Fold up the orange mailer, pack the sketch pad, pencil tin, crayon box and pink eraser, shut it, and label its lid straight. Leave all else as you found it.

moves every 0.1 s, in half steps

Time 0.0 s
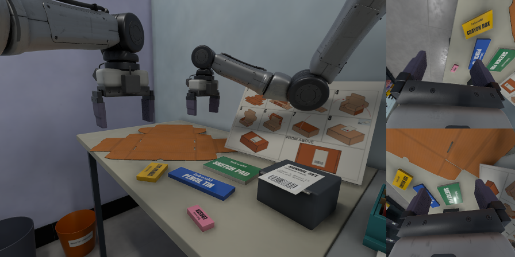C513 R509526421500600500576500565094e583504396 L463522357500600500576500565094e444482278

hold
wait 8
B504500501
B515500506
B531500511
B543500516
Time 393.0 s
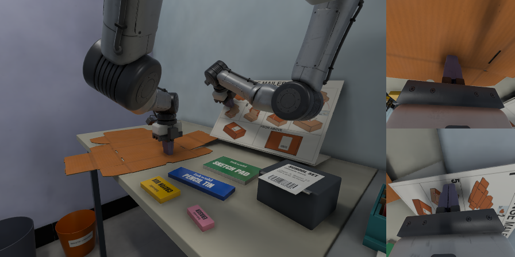C513 R541524471541573555558433546000e570512380 L478563419501600503579497561000e471496338

hold
hold
L490536468
L489536466
L487536464
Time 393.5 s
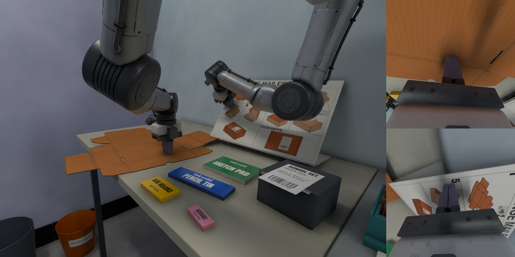C513 R542525471541573555558433546000e570512381 L477563419501600503579497561000e470496338

L486536462
L484536461
L484536461
L484536461
L482536459
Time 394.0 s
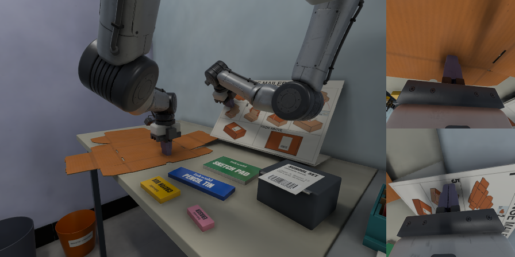C513 R542525471541573555558433546000e570512380 L476563418501600503579497561000e469497336

L482536459
L482536459
L482536459
L480536460
L480536460
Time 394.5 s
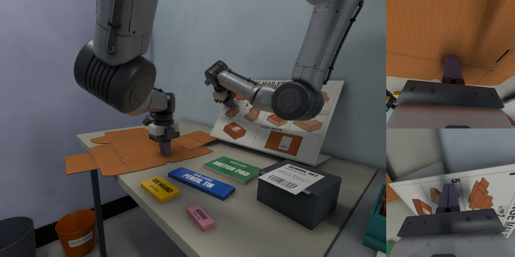C513 R542525471541573555558433546000e570512380 L475563416502600503579497561000e468497335

L479536458
L479536458
L479536458
L479536458
L479536458
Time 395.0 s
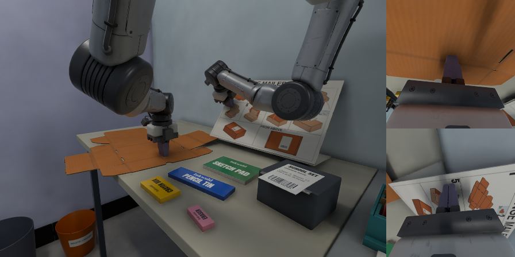C513 R541524471541573555558433546000e570512380 L474563415502600503579497561000e467497333

L477536458
L477536458
L477536458
L477536458
L477536458
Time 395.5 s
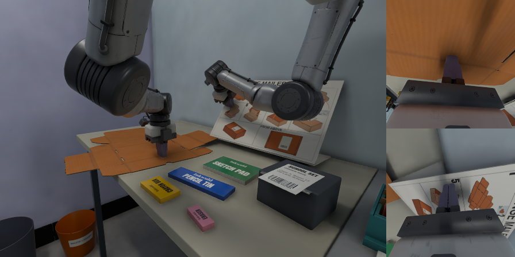C513 R541524471541573555558433546000e569512380 L473563414502600503579496561000e466498332

L477536458
L479536458
L479536456
L479536456
L477536456
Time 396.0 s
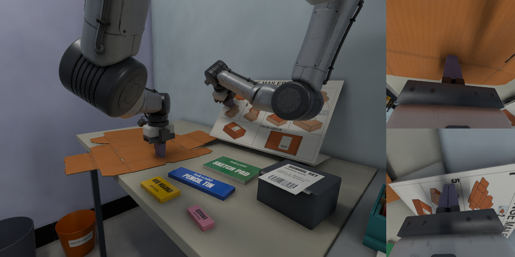C513 R541524471541573555558433546000e569512380 L472563412502600503579496561000e465498330

L477536458
L477536458
L477536456
L477536456
L477536456
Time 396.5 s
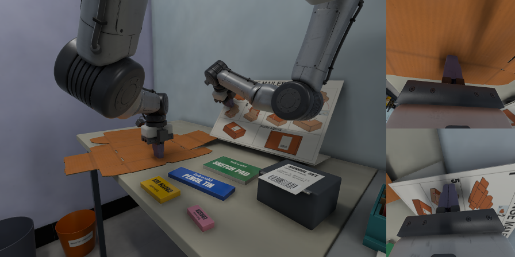C513 R541524471541573555558433546000e569511380 L470563411502600503579496561000e465498329

L477536456
L477536456
L477536456
L477536456
L477536456
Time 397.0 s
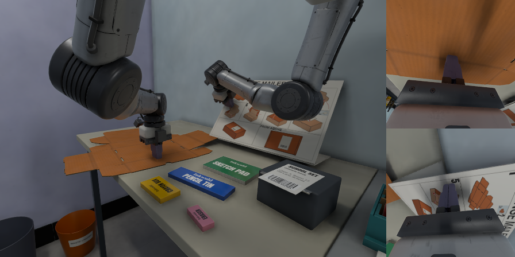C513 R541524471541573555558433546000e569511380 L469563410502600503579496561000e464498328

L476536454
L476536454
hold
hold
L480536462
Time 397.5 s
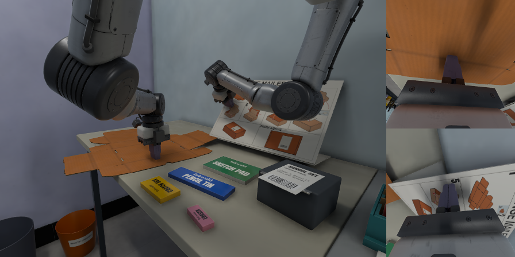C513 R541524471541573555558433546000e569511380 L468563408502600503579496561000e463498326

hold
hold
hold
L483536463
L482536461
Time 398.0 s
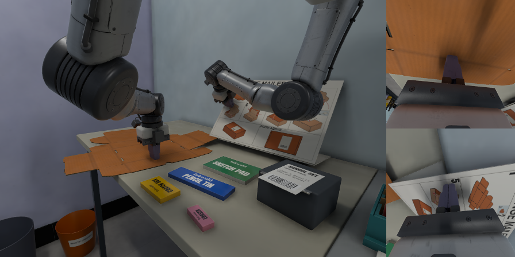C513 R541524471541573555558433546000e569511380 L467563408502600503579496561000e463498326

L480536460
L479536458
L477536456
L477536456
L477536456
